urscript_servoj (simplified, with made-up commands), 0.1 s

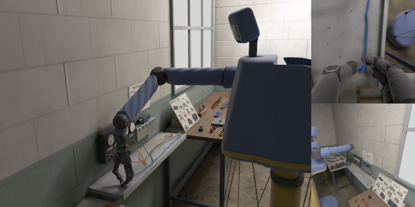R joints 93 -4 -119 84 -61 6 3, 715 207 30, 0 0 -100, -100 8 0, 6, tips 0 -14 174, 15 15 177, -15 16 177. Torso joints 823. Base. Camera -99 1441 841, 42 -88 -24, -91 -42 -4
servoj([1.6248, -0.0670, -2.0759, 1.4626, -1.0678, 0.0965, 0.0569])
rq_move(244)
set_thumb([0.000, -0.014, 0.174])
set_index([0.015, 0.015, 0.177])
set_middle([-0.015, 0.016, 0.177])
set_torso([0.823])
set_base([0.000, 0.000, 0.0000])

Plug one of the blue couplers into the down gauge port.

servoj([1.6553, -0.0215, -2.0393, 1.5627, -1.0588, 0.0010, 0.1636])
rq_move(255)
set_thumb([0.000, 0.013, 0.159])
set_index([0.015, -0.008, 0.166])
set_middle([-0.015, -0.008, 0.166])
